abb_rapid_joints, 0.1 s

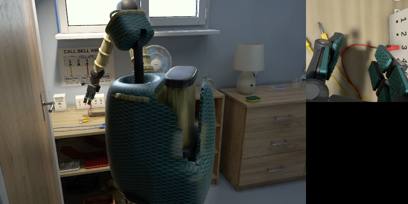R joints 163 20 -29 124 -40 -4 -6, 606 -569 136, 44 -19 -88, 11 -96 26, 55. Torso joints 489. Base. Camera -283 1027 707, 24 -92 -32, -97 -25 -1
MoveAbsJ [163.1,20.2,-29.0,124.2,-40.4,-3.7,-6.1], vmax, fine, tool0;
g_MoveTo 55.0;
Set_torso [488.9];
Set_base [0.0,0.0,0.0];

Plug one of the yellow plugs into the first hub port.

MoveAbsJ [161.9,18.0,-28.7,127.4,-46.5,-0.5,-12.5], vmax, fine, tool0;
g_MoveTo 60.3;
